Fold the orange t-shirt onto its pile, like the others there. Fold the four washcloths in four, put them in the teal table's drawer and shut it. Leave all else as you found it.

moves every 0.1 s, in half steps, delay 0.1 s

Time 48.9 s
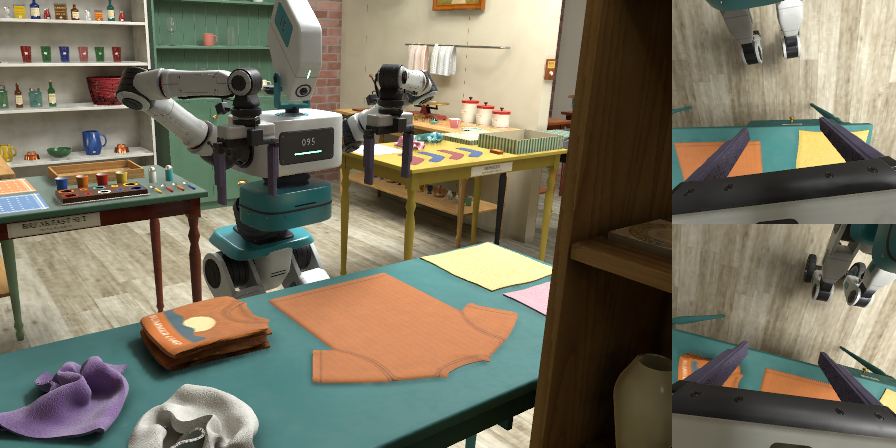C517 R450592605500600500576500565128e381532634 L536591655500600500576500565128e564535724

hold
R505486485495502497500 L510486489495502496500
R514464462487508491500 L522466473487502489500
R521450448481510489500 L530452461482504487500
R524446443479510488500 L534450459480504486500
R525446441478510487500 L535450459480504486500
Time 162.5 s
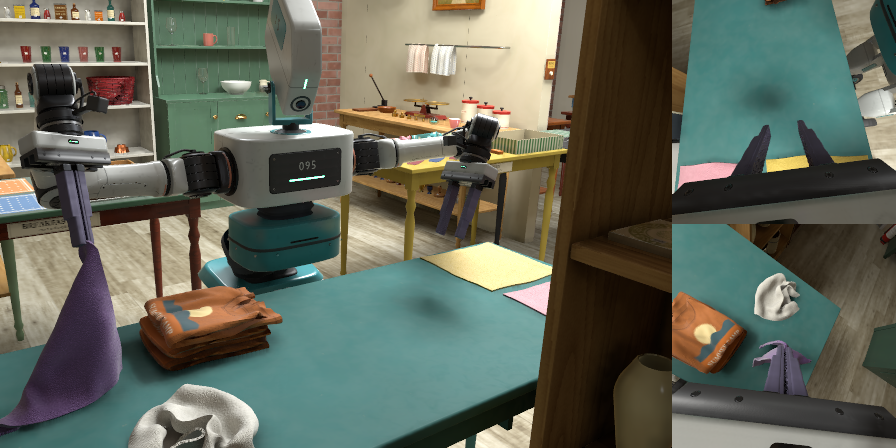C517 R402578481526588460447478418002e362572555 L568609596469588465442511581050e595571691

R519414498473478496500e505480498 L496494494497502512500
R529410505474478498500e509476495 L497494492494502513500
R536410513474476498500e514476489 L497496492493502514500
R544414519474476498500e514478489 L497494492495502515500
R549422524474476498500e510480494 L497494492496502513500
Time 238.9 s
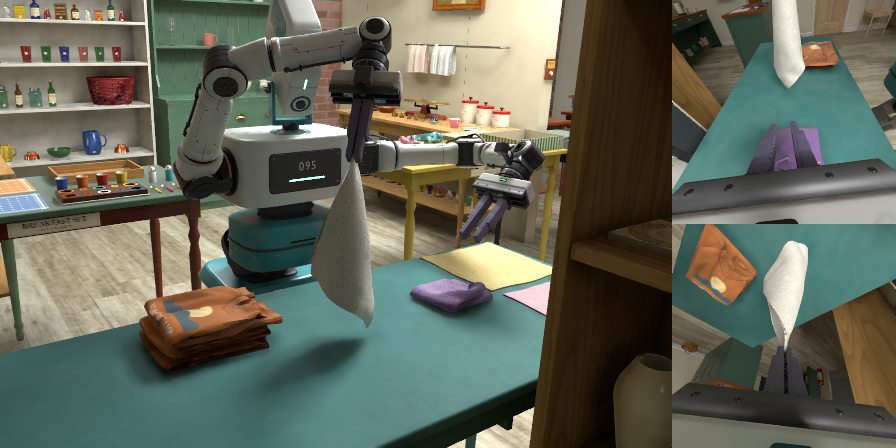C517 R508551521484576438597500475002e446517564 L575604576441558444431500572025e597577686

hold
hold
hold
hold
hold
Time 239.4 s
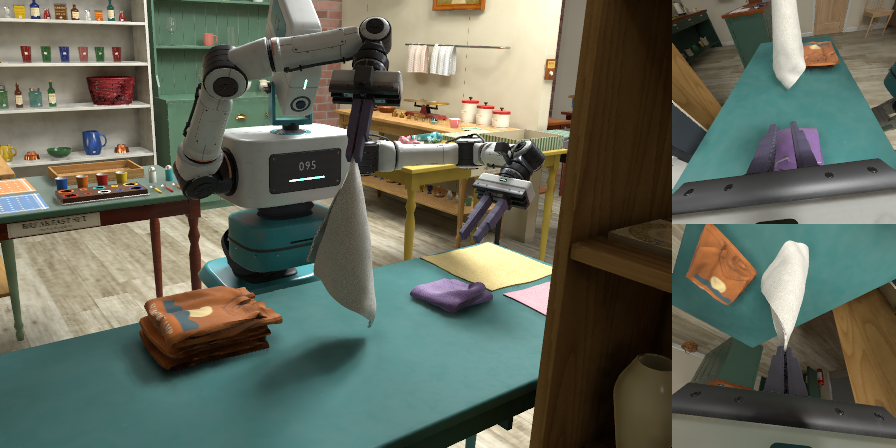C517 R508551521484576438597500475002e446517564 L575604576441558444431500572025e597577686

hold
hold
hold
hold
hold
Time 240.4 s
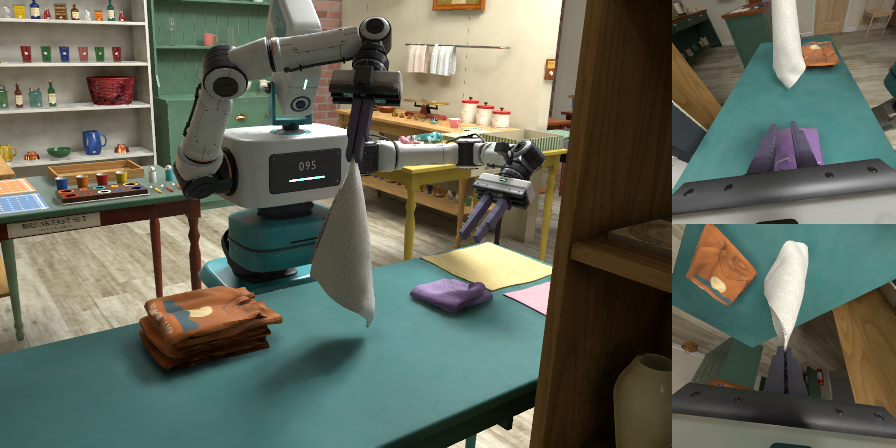C517 R508551521484576438597500475002e446517564 L575604576441558444431500572025e597577686

hold
hold
hold
hold
hold
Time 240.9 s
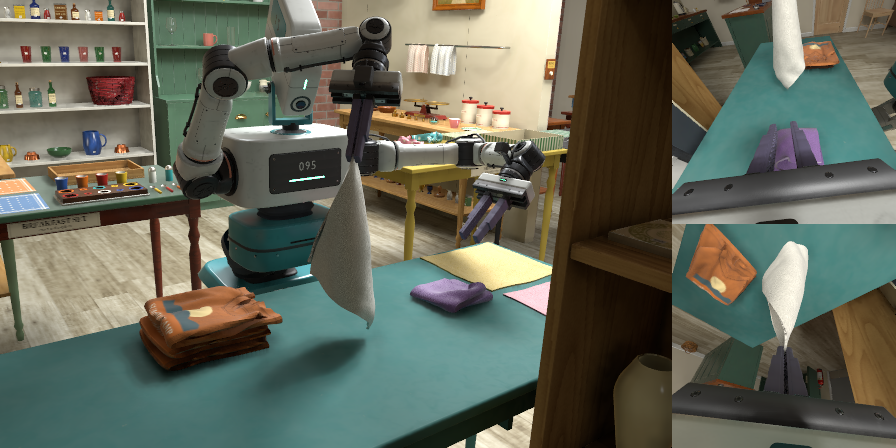C517 R508551521484576438597500475002e446517564 L575604576441558444431500572025e597577686

hold
hold
hold
R499500502502512492500e498494508 L498500499499500502500
R497500505501522480500 L497500496498502504500
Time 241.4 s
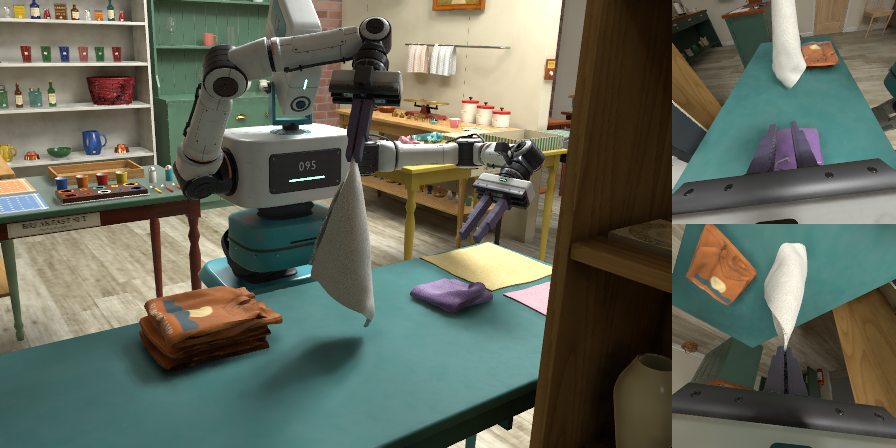C517 R508551521484577438597499474002e446517564 L575604576441557444431500572025e597577686

R498498508501526476500e490490511 L497500496
R498500508502526474500 L495500497497502501500
R498500508502528474500 L495500497496502503500
R496500507502528474500 L497502496498502504500
R499500506502526474500 L495502496498502504500
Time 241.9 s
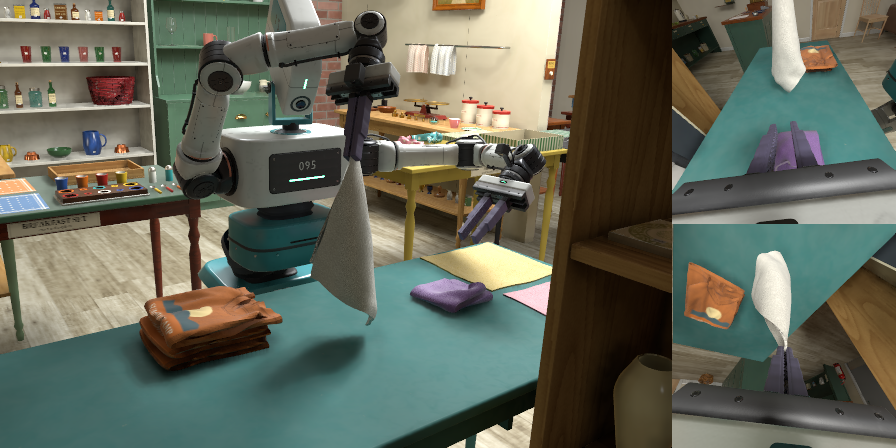C517 R508551523488581442585479451002e444515565 L574604575438555443432500574025e597577685

R499500506501526476500 L495500496
R499500506501526476500 L495500496497502501500
R499500506502526474500 L497500496496504503500
R497498505502526474500 L497500496
R497498505501526476500 L495500497498502504500
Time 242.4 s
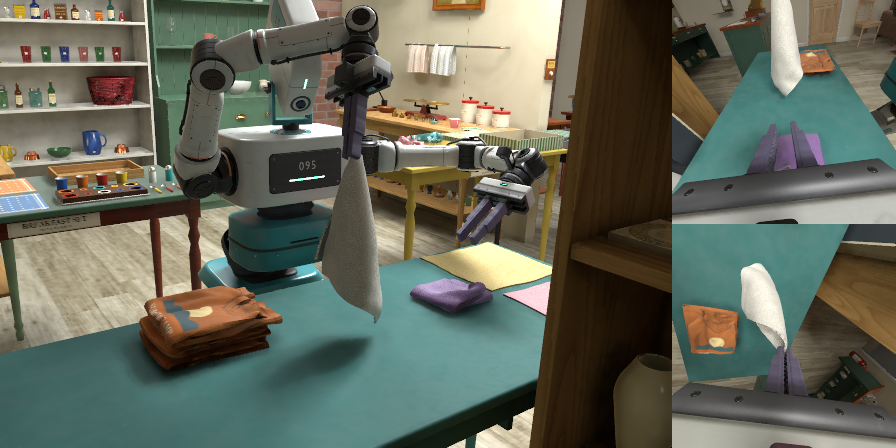C517 R507551524494584446563462433002e440515565 L573605574436552444434500575025e597578684

R499500506501526476500 L493500496
R501500507502526474500 L495502496499502502500
R499500506502526474500 L495500496497504501500
R500498504502528474500 L495500496496504503500
R500498504502528477500 L495500496498502504500
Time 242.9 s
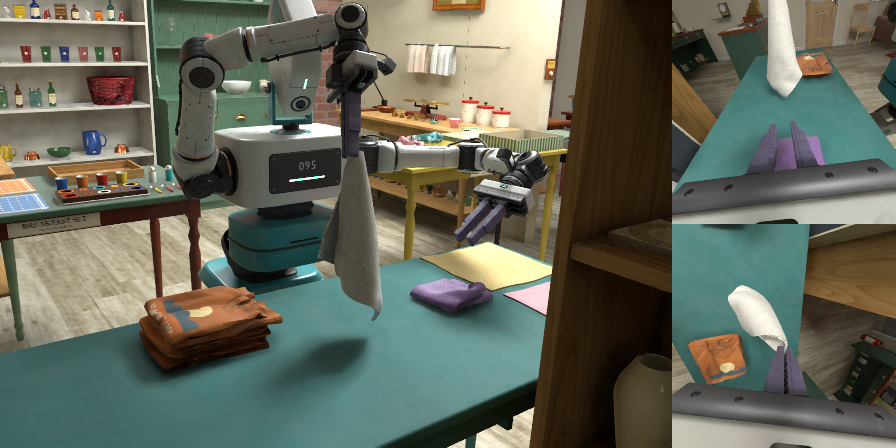C517 R507551526501585448534451420002e435514564 L572605573433550444436500577025e597579683

R499500506502526477500 L495500497498502504500
R497500505501526476500 L493500496
R497498505501526476500 L493502496499502502500
R500500504506528478500 L494500495498502504500
R499500506510530480500 L495500496496502503500
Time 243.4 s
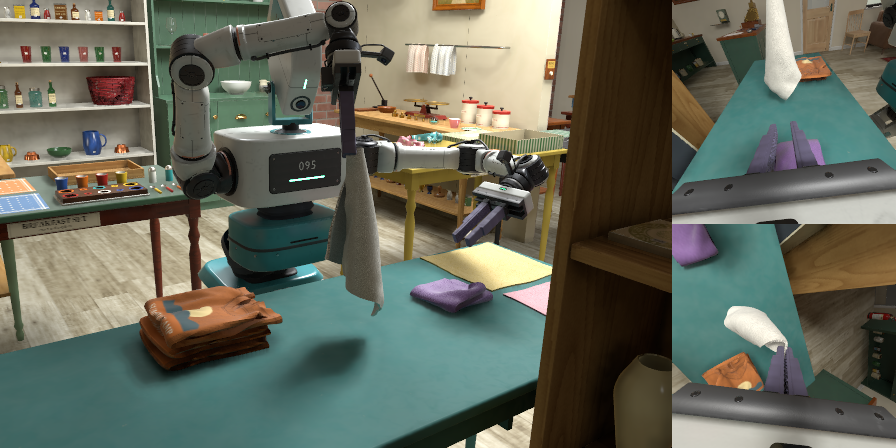C517 R507551528507586449502449414002e430513564 L570605572431547445438500578025e597580681

R497500505510530480500 L495500496496502503500
R496500507508528479500 L493500496498502504500
R499500506510528480500 L493500496498502504500
R499500506510530480500 L494500495498502504500
R499500506510530480500 L494500495498502504500
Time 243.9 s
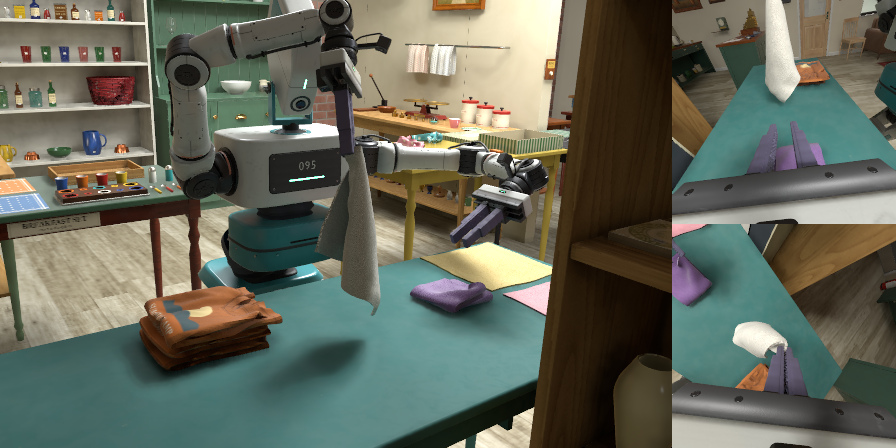C517 R506551529510589455469460414002e428513564 L568605571428543445439500579025e597581680

R499500506510528480500 L494500495496502503500
R499500506510528480500 L494500495496502503500
R499500506510530480500 L492500494
R499500506510530480500 L491500496499502502500
R499500506510528480500 L491500496498504504500
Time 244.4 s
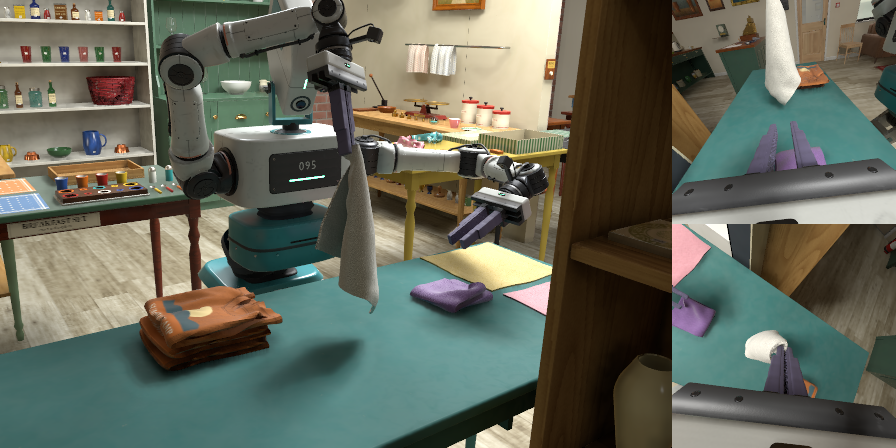C517 R506551531514591460440476423002e425513563 L567605569427541446441500580025e597582678

R500500504509528482500 L494500495498504504500
R500500504509528482500 L492500494498502504500
R499500506510530480500 L492500494496502503500
R499498506510530480500 L491500496
R500498504510528480500 L492500494498502504500
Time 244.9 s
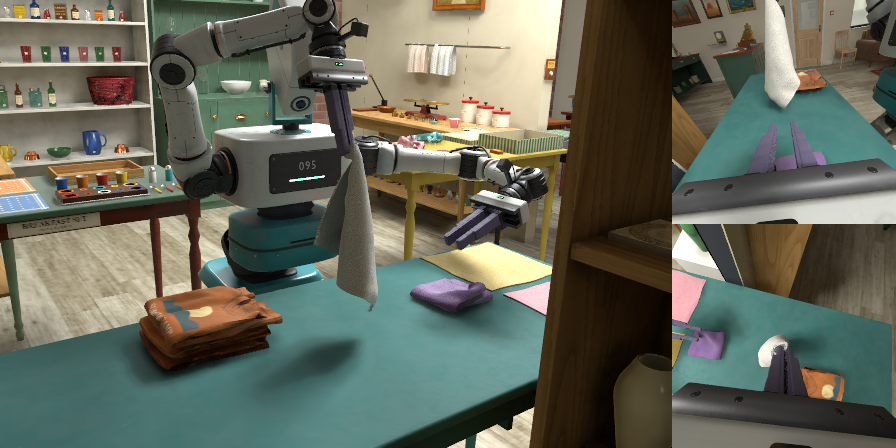C517 R506551532520591464419495442002e421512563 L564605567424537447443500582025e597583676

R500500504510528480500 L492500494498502504500
R498500504510530480500e482508491 L492500494498502504500
R498500504509528482500e486512484 L493500496
R499500502505516489500 L495500497499502502500
hold
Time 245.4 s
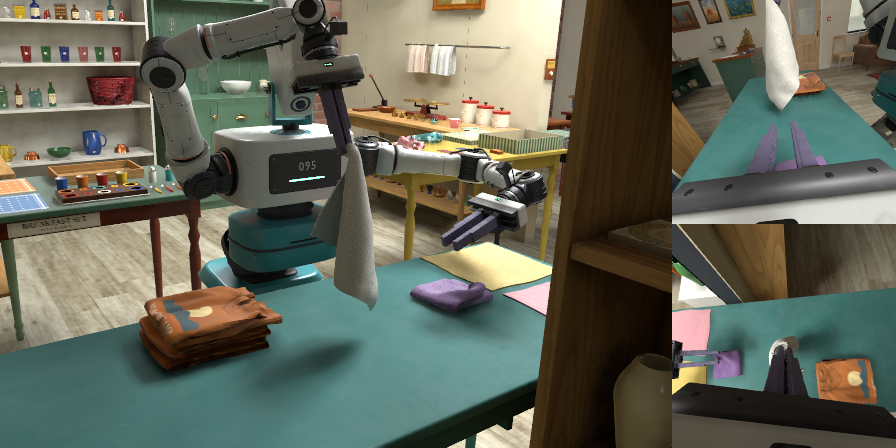C517 R506551533527590466408514465002e417514562 L562605566422535448444500583025e597584674

hold
hold
hold
hold
hold
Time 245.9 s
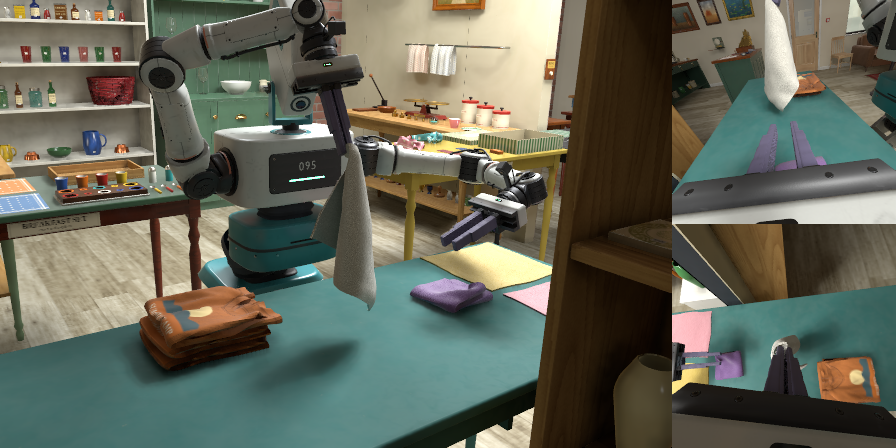C517 R506551534527590466407514465002e416514561 L562605566422534448445500583025e597584674

hold
hold
hold
hold
R500500500501502498500
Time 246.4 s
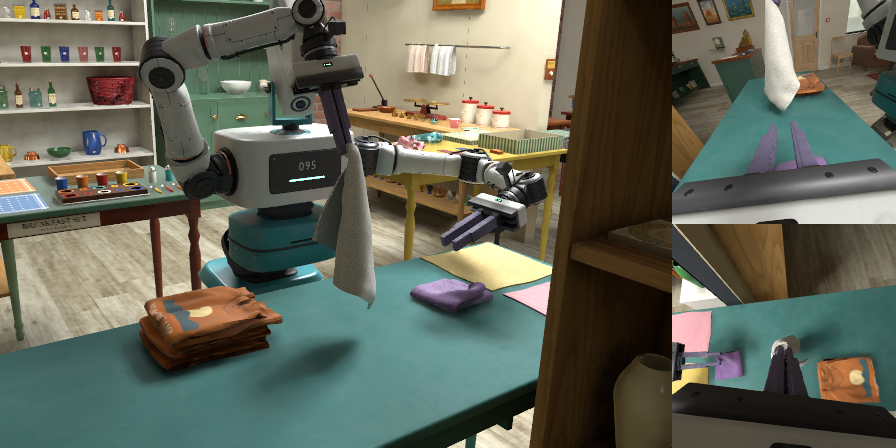C517 R506551534527590466408514465002e416514561 L562605566422534448445500583025e597584674

hold
hold
hold
hold
hold
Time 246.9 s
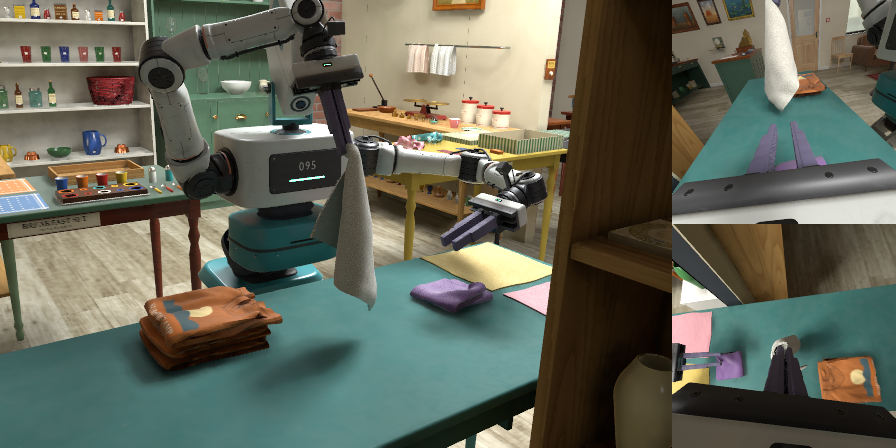C517 R506551534527590466407515465002e416514561 L562605566422534448445500583025e597584674

hold
hold
hold
hold
hold
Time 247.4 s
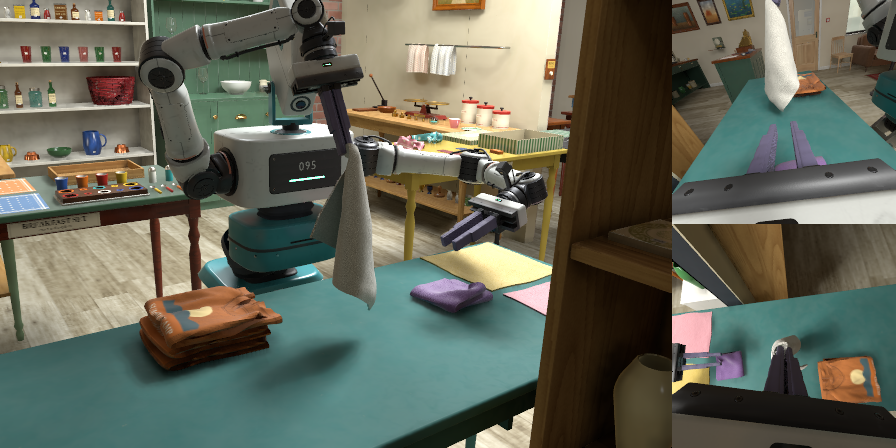C517 R506551534527590466407515465002e416514561 L562605566422534448445500583025e597584674

hold
hold
hold
hold
hold
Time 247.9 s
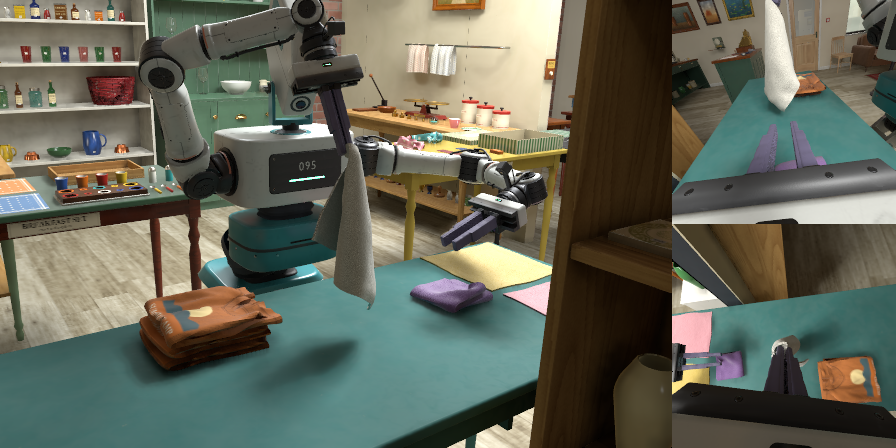C517 R506551534527590466407515465002e416514561 L562605566422534448445500583025e597584674

hold
hold
hold
hold
hold
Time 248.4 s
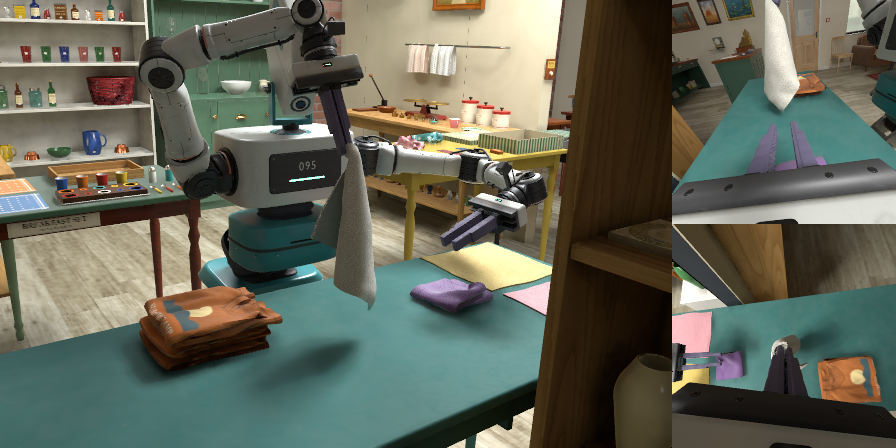C517 R506551534527590466407515465002e416514561 L562605566422534448445500583025e597584674

hold
hold
hold
hold
R500500504511506496500
R500500509521514493500
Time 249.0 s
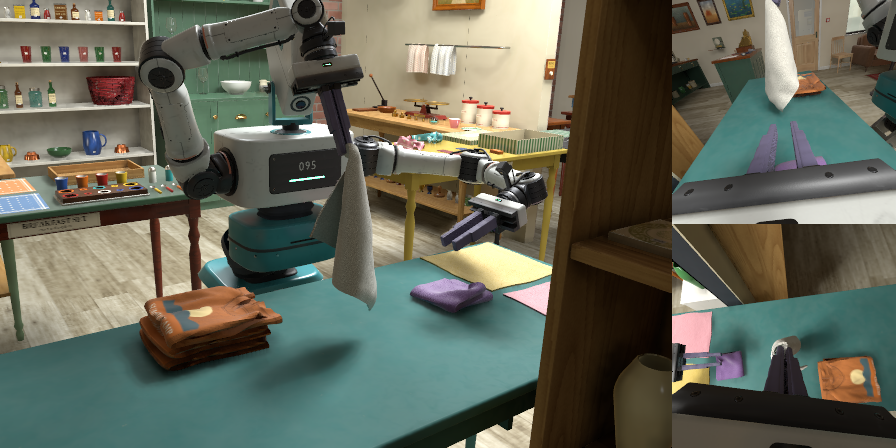C517 R506551534527590466407515465002e416514561 L562605566422534448445500583025e597584674

R501502512527518491500
R501502512527518491500
R500500513527516491500
R500500513527516491500
R501500512527518491500
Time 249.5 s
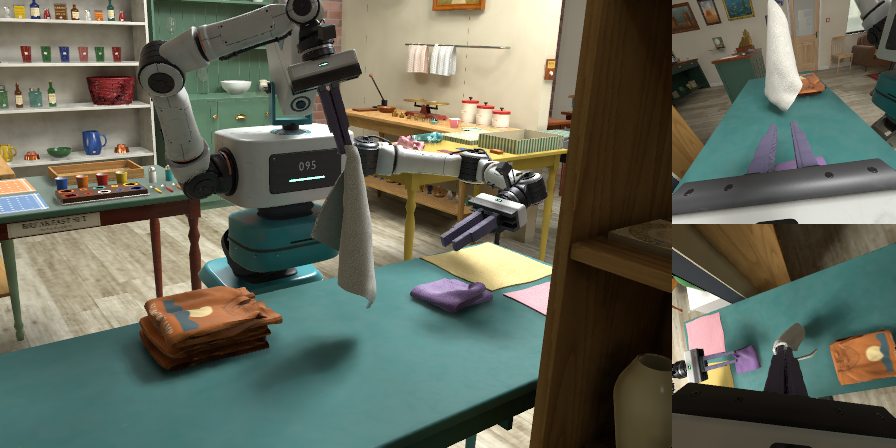C517 R506551537530594483405527484002e416516558 L562605566422534448445500583025e597584674

R501500512527518491500
R501500512527518491500
R501500512527516491500
R501498512527516491500
R503498512527518491500
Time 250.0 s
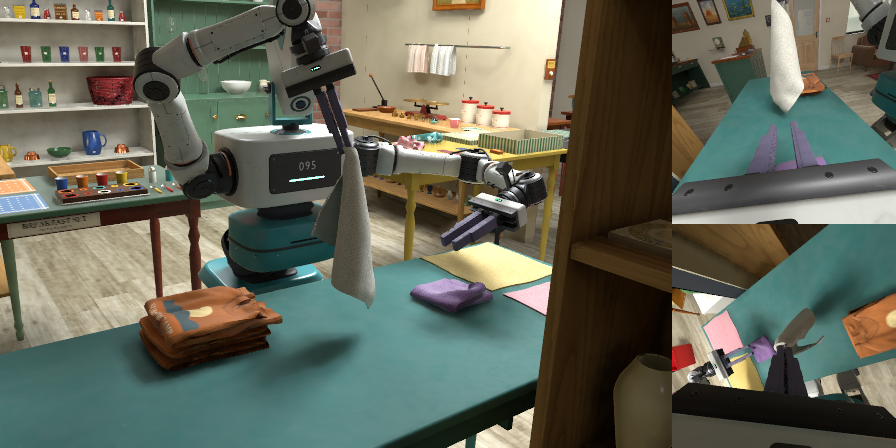C517 R506551540536593501407536507002e415519555 L562605566422534448445500583025e597584674

R502498514527516495500
R500500513530514499500
R500500513530514503500
R500500513529514505500
R499500515529514505500
